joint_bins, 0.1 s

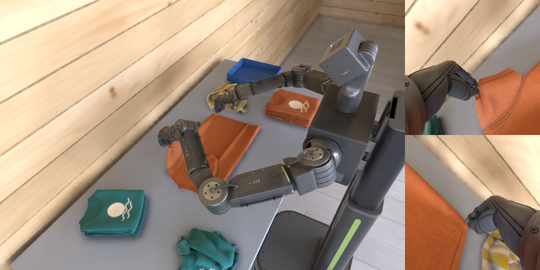R joints 63 46 -74 103 27 -64 65, 609 -182 55, 22 0 -98, 98 0 22, 0, tips 12 38 102, 19 43 106, 3 40 105, -11 42 102, -23 43 92. L joints 68 40 -66 90 42 -61 43, 662 168 116, 19 -3 -98, -97 14 -19, 0, tips 12 -32 104, 18 -43 106, 3 -41 107, -10 -38 102, -23 -40 92. Torso joints 657. Base. Camera 53 843 981, 40 -61 -68, -86 -50 -5

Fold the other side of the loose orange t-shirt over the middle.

128 128 128 128 128 128 128 0 128 128 128 128 128 128 128 128 128 128 128 128 128 128 128 128 128 128 128 128 128 128 0 128 128 128 128 128 128 128 128 128 128 128 128 128 128 128 128 128 128 128
